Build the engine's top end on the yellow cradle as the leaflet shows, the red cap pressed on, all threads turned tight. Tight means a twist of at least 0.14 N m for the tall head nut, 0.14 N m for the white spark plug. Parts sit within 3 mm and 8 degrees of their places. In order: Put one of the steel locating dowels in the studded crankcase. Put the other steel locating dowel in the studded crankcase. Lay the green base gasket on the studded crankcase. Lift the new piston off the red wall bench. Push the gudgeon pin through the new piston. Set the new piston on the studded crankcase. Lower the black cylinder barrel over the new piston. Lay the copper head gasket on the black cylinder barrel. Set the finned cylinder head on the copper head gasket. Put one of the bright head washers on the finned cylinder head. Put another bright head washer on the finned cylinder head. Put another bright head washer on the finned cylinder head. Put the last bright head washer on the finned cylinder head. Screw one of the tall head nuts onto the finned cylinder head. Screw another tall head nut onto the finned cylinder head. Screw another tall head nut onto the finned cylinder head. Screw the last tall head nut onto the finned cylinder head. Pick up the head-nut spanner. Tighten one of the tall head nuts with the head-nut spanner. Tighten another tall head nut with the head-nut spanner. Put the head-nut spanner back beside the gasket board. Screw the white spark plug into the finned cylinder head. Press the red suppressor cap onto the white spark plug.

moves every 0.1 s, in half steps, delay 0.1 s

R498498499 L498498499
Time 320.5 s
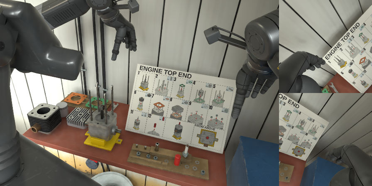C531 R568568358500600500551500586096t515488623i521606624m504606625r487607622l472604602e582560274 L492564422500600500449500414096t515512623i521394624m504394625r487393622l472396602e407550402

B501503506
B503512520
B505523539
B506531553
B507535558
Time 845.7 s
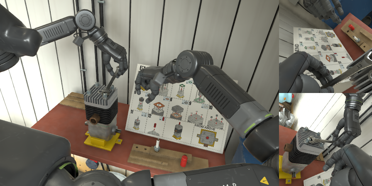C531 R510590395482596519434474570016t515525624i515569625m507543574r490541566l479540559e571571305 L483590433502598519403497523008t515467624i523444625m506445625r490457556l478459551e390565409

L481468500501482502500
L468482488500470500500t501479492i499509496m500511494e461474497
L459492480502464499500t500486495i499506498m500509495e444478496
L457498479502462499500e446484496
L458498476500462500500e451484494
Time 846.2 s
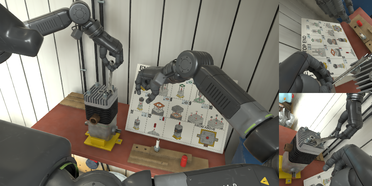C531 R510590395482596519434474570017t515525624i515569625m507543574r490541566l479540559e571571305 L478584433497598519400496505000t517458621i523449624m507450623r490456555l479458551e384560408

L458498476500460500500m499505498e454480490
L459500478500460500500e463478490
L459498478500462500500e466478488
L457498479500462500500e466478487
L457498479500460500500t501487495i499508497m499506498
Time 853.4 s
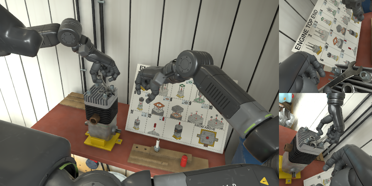C531 R510590395482596519434474570017t515525624i515569625m507543574r490541566l479540559e571571305 L474597424500600500410500457011t517471607i518435608m506457575r490460566l478461560e374562408

L495520498
L495518498498498501500
L497510499
L498504501500500500500
hold
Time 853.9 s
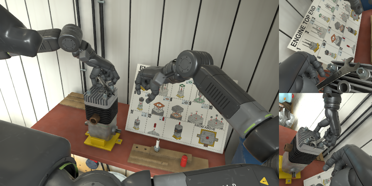C531 R510590395482596519434474570017t515525624i516569625m507543574r490541566l479540559e571571305 L473601424499600500410499456011t517471607i518435607m506457574r490460566l478461560e374565408

L497500499
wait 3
Lt500497500i500502500
Lt500495500i500505500
hold
Li500504501
Li500505501
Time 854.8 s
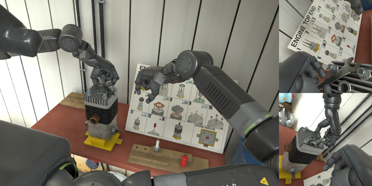C531 R510590395482596519434474570017t515525624i516569625m507543574r490541566l479540559e571571305 L474601424500600500410500457004t518467607i518439608m506457574r490460566l478461560e374565408

Lt499499500
Lt499498500i500505500
Lt499497500i501506500
Lt500496499
Lt500499499i501502499
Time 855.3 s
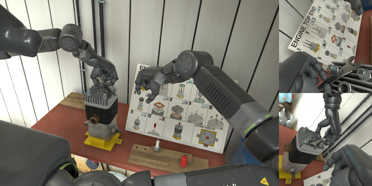C531 R510590395482596519434474570017t515525624i516569625m507543574r490541566l479540559e571571305 L474601424500600500410500457000t518465607i519445609m506456575r490460566l478461560e374565408

Lt500496497i501504497m500500497r500499498l501500498
Lt500495497r500500497
Li500504498m500500497r500500497l501500497
Lm500500497r500500497
Lm500500497r500500497l500500498
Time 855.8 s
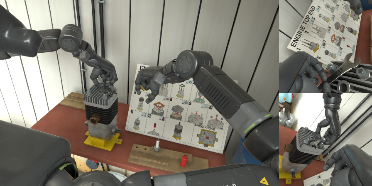C531 R510590395482596519434474570017t515525624i515569625m507543574r490541566l479540559e571571305 L474601424499600500410499457000t518464606i519447607m506456572r490460563l479461557e374565408

Lt500497499m500500497r500500497l500500498
Lm500500497r500499497l500500498
Lt500497499i501504498m500500497l500499498
hold
hold
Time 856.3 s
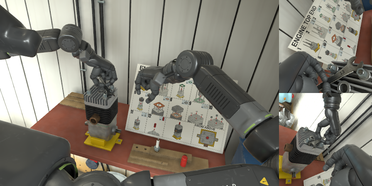C531 R510590395482596519434474570017t515525624i515569625m507543574r490541566l479540559e571571305 L474601424500600500410500455000t518463606i519447608m507456566r490459559l479460554e374565408

L497500499t500496498r500499499l500499499
L497498499i500504498
L497494499
L497492499t500495498i501504498
hold
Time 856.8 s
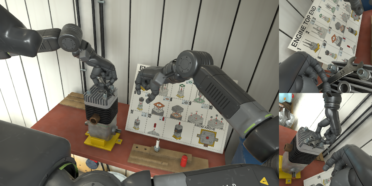C531 R510590395482596519434474570017t515525624i515569625m507543574r490541566l479540559e571571305 L474600424500600500410499456000t518463607i519448608m507456566r490458558l479459553e374565408

hold
hold
L497494499t499495497
L497492499
L497490499
L497490499
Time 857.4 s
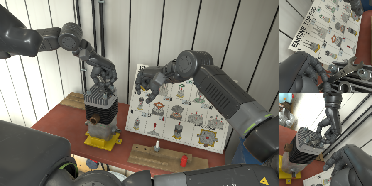C531 R510590395482596519434474570017t515525624i515569625m507543574r490541566l479540559e571571305 L474600424499600500410499457000t519463607i520447609m506456566r490458558l479459553e374564408

hold
hold
hold
L497492499
L497486497
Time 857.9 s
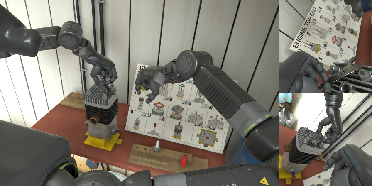C531 R510590395482596519434474570017t515525624i515569625m507543574r490541566l479540559e571571305 L474599424499600500410499457000t519463607i519447609m506456566r490458558l479459553e374564408

L497480497500496500500
L497482497502492499500e502480495
L497486499501486497500
L497490497501480497500
L495494498501474497500
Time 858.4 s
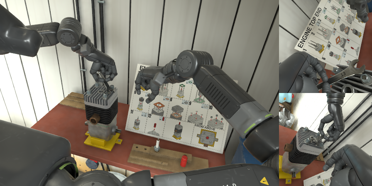C531 R510590395482596519434474570017t515525624i515569625m507543574r490541566l479540559e571571305 L473595424500600500413500450000t517463607i520447609m506456566r490458558l479459553e374560407

L497494497504472499500
L497496497504472499500
L496496495503472497500
L494496496503472497500
L496498495502472499500
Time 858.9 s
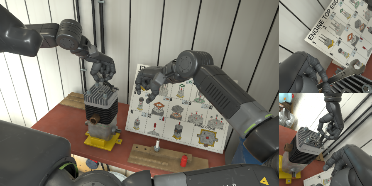C531 R510590395482596519434474570017t515525624i515569625m507543574r490541566l479540559e571571305 L473595424502600503429504430000t517463607i520447609m506456566r490458558l479459553e375557406

L497498497502470499500
L497496497503470497500
L497498497503470497500e516478492
L495498498502472499500
L495498498502472499500
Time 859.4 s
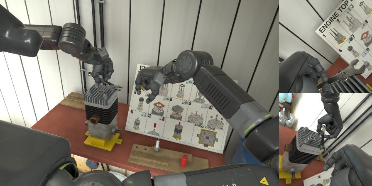C531 R510590395482596519434474570017t515525624i515569625m507543574r490541566l479540559e571571305 L473595423502600506452506412000t517463607i520447609m506456566r490458558l479459553e380551405

L497498497504472499500
L497500497504474499500
L496502495501478497500
L497506497501486497500
L497506499
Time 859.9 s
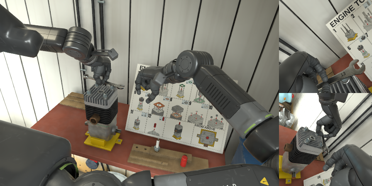C531 R510590395482596519434474570017t515525624i515569625m507543574r490541566l479540559e571571305 L472596423503600508472509405000t517463607i520447609m506456566r490458558l479459553e384550404

L497504499
hold
hold
hold
L497498497497492497500
L497500497495484493500
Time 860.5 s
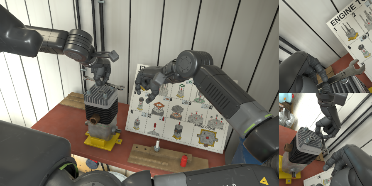C531 R510590395482596519434474570017t515525624i515569625m507543574r490541566l479540559e571571305 L472596423503600508472509404000t517463607i520447609m506456566r490458558l479459553e385550404

L497502499496488495500
hold
L497500499
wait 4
Lt501498498i500501498m500500501r500500502l500501501
Lt500504500i499494499m500500505r500502503l500501504
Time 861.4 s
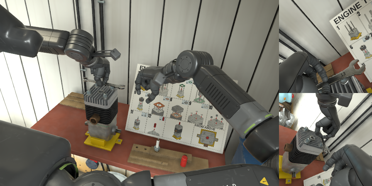C531 R510590395482596519434474570017t515525624i515569625m507543574r490541566l479540559e571571305 L473597423505600506479507402000t517463607i520447609m506456566r490458558l479459553e385550404

Lt500508500i498489499m500501507r500503504
Lt500508501i498489499m500500506r500502504l500500503
Lt500506500m500500502r500501503l500500502
Lt500502499m500500502r500500502l500500502
L497496499t500500499i500500501r500500502
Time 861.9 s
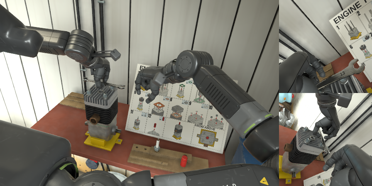C531 R510590395482596519434474570017t515525624i515569625m507543574r490541566l479540559e571571305 L473597423505600506479507402011t517472606i517434608m507457574r490461564l478460559e385550404

Ll500501501
Li500501500r500499501
Lr500499501
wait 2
L497500499497504497500
L497504499494508496500
L496506501494512496500
L498506501495512498500
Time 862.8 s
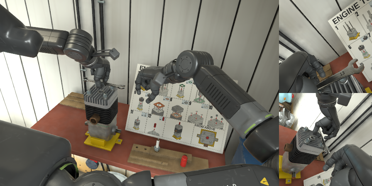C531 R510590395482596519434474570017t515525624i515569625m507543574r490541566l479540559e571571305 L473597423506600504476505403010t517471606i517435608m507457574r490460566l478461559e384552405

hold
hold
hold
Lt500498500i500503500
Lt500495500i500505500
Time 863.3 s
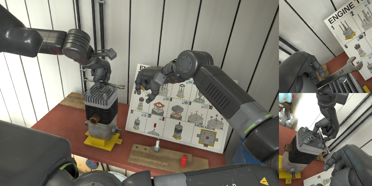C531 R510590395482596519434474570017t515525624i515569625m507543574r490541566l479540559e571571305 L473598423507600501471503404010t517471606i517435608m507457574r490460566l478461559e382553405

hold
Li500505500
Lt500498500i500505500
Lt500502500i500501500
Lt500500499i500502498m500499499r500500499
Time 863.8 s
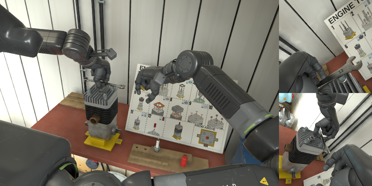C531 R510590395482596519434474570017t515525624i515569625m507543574r490541566l479540559e571571305 L473598423507600501471504404003t517467607i518441608m507457574r490460566l478461559e382553405

Lt501497497i501503497m500500497r500500497l501500497
hold
Lt501496499i501504499m500500497r500500497
Lm500500497r500500497l501499498
Lm500500497l501499498
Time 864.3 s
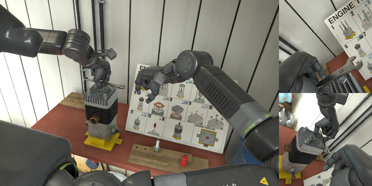C531 R510590395482596519434474570017t515525624i515569625m507543574r490541566l479540559e571571305 L473599423507600501471504404002t518466605i519442607m507457571r490460562l479461556e382553405

Lt500496498i501505498m500500497r500500497l500500498
Lm500500497r500500497l500500498
hold
Lt500495498i500506497m500500497r499499498l500499498
Lt501491496i501510495
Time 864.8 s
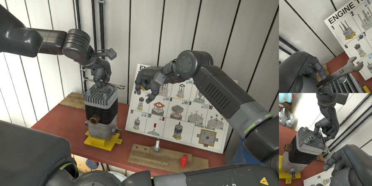C531 R510590395482596519434474570017t515525624i515569625m507543574r490541566l479540559e571571305 L473599423507600501471504404002t518466606i519442608m507457566r491460559l479460553e382553405

Lt501489495i502511494m500499498
Li502511494m500499498r500499499l500499499
Lt501488494i502511494
Lm500499499r500499499
Lr500499499
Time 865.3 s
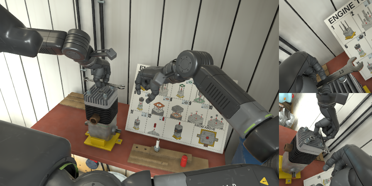C531 R510590395482596519434474570017t515525624i515569625m507543574r490541566l479540559e571571305 L473599423507600501471504404001t517465606i519443608m507456563r490459557l478458551e382553405

hold
hold
L497490499
L497482499
L496472499
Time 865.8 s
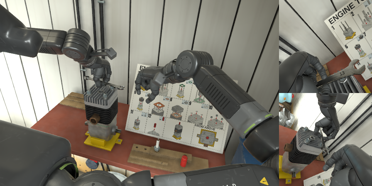C531 R510590395482596519434474570017t515525624i515569625m507543574r490541566l479540559e571571305 L473598423507600501471504404001t517465605i520443608m507455563r490458556l478458551e382553405

L492468501501502502500
L476472510503508509500e487482492
L460478520508514518500
L450484528510516524500t503489495r500499499
L447490529510518524500
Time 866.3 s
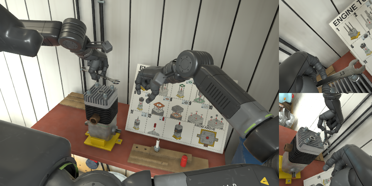C531 R510590395482596519434474570017t515525624i515569625m507543574r490541566l479540559e571571305 L466591427496600506463504407001t517465606i520443608m507455563r490458556l478458551e378549403

L455498524511516519500
L466506518510512516500
L484512508506506511500
L494512500501502504500
L499508496
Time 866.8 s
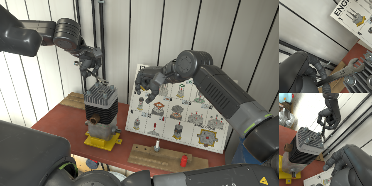C531 R510590395482596519434474570017t515525624i515569625m507543574r490541566l479540559e571571305 L458593431485598513454505411002t518465606i520443608m507455563r490457556l478458551e374550403

hold
L497498499
hold
hold
L499498496499498498500
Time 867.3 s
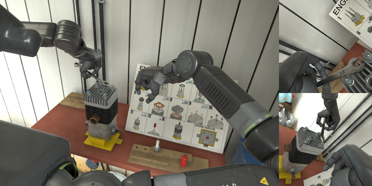C531 R510590395482596519434474570017t515525624i515569625m507543574r490541566l479540559e571571305 L458594431485598513454505411002t518465606i520443608m507455563r490457556l478458551e374550403

L500500494499496496500
L499500492499496496500
L499500492499496496500
hold
L499498496
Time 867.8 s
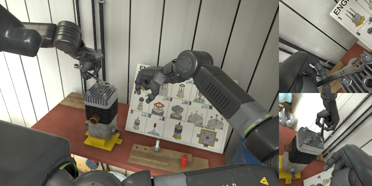C531 R510590395482596519434474570017t515525624i515569625m507543574r490541566l479540559e571571305 L459594430487599511457505410002t518465606i520443608m507455563r490457556l478458551e374550404

L501498497
L505500496
L509500497
L511500496e510494499
L511502496
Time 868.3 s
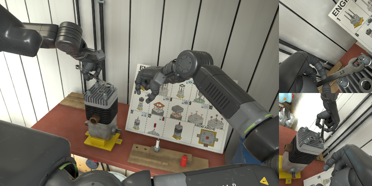C531 R510590395482596519434474570017t515525624i515569625m507543574r490541566l479540559e571571305 L461595429487599511457505410002t518465606i520443608m507455563r490457556l478458551e376550404

L511502494
L509500495
L508500497
hold
hold
